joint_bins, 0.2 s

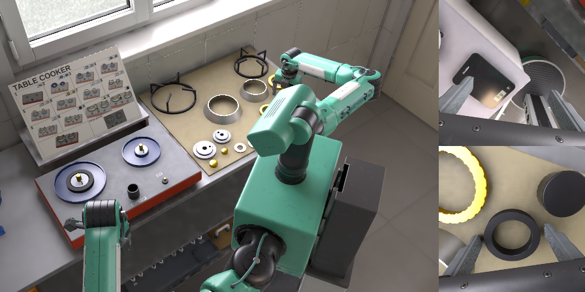R joints 107 116 -121 86 -97 74 -112, 225 -798 25, -1 0 -100, -100 9 1, 92. L joints 102 70 -78 129 -72 105 -117, 406 309 322, 0 0 -100, 0 -100 0, 110. Torso joints 615. Base. Camera -18 764 1428, 22 -63 -75, -93 -36 3

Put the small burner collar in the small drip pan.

128 128 128 128 128 128 128 214 128 128 128 128 128 128 128 255 128 128 128 128
